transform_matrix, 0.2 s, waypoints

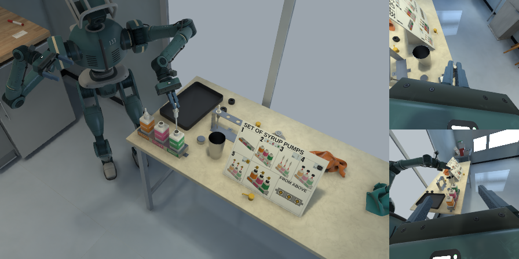R 320 -211 444, 64 73 -23, 75 -67 -3, 110. L 625 213 328, 78 6 -63, 8 -100 0, 7. Base. Camera 1701 -184 1420, -61 28 -74, 40 91 1
right matrix: 0.174 0.746 0.643 0.320 0.148 -0.666 0.732 -0.211 0.974 -0.032 -0.226 0.444; gripper: 0.110
left matrix: 0.626 0.078 0.776 0.625 0.045 -0.997 0.064 0.213 0.779 -0.005 -0.627 0.328; gripper: 0.007
base: 0.000 0.000 0.000

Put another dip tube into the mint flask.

left matrix: 0.626 0.078 0.776 0.625 0.045 -0.997 0.064 0.213 0.779 -0.005 -0.627 0.322; gripper: 0.006
